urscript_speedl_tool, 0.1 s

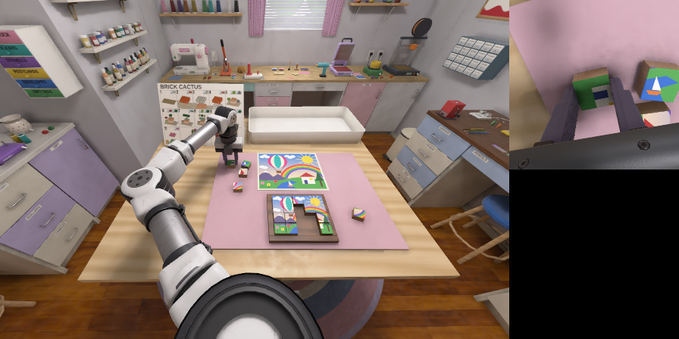R -106 543 591, 0 100 0, 100 0 -1, 35. Base. Camera 578, 0 71 71, 100 0 0

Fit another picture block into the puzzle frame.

speedl(in_tool([-0.010, 0.010, -0.089, 0.00, -0.01, -0.09]), a=5)
rq_move(185)
set_base([0.000, 0.000, 0.00])
